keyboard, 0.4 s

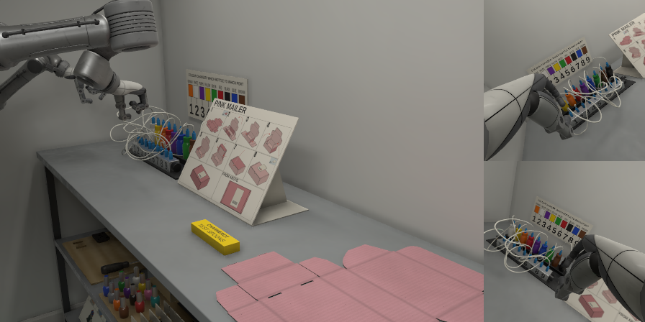R -337 282 1493, 5 93 35, 68 -29 67, 11, tips 17 32 122, 18 70 124, 7 47 80, -11 43 71. L -541 282 1795, 32 94 -6, -89 28 -36, 11, tips 17 -32 122, 18 -70 124, 7 -47 80, -11 -43 71. Base. Camera 1361, 0 28 96, 100 1 0

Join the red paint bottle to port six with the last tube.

R> w1 x1 L> w1 x1
